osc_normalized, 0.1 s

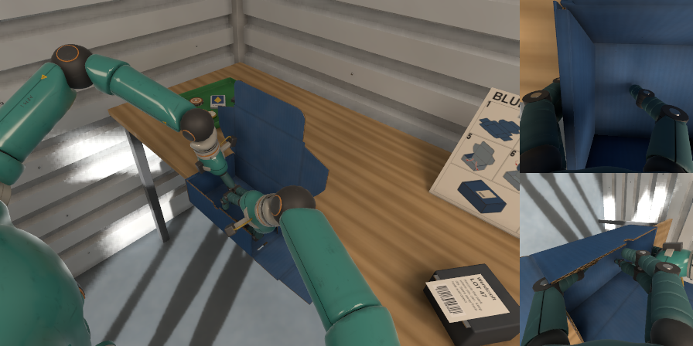R 499 -45 877, 6 71 -70, 0 70 71, 43, tips 0 -31 146, 12 29 146, -12 29 146. L 570 104 823, 26 7 -96, 0 -100 -7, 67, tips 0 42 145, 12 -42 147, -12 -42 147. Base. Camera 198 -435 1424, 52 55 -65, 73 -69 0

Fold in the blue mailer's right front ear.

[0.000, 0.000, 0.000, 0.000, 0.000, 0.000, 0.32, 0.000, 0.000, 0.000, 0.000, 0.000, 0.000, 0.000, 0.000, 0.000, 0.000, 0.000, 0.000, 0.000, 0.000, 0.000, -0.26, 0.000, 0.000, 0.000, 0.000, 0.000, 0.000, 0.000, 0.000, 0.000, 0.000, 0.000, 0.000]
